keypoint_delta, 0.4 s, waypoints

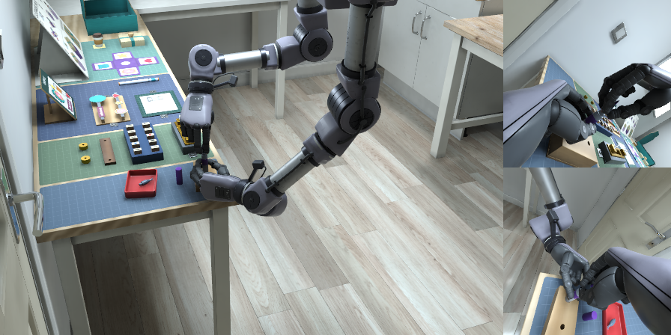R -116 733 1270, 1 100 0, -11 1 -99, 4, tips 16 39 123, 21 56 125, 5 59 125, -11 40 61, -27 38 55. L -117 779 1264, -34 0 94, 94 0 34, 10, tips 15 -35 124, 22 -59 126, 5 -59 125, -12 -43 55, -28 -40 51. Base. Camera 854, 0 53 85, 100 -1 0

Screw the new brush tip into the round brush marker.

R502500499509500487485500510t501511496i500495498m500493497r500500497l500500498 L501501500491500497509500504t502474489i499515495m500512495r500500500l500500500
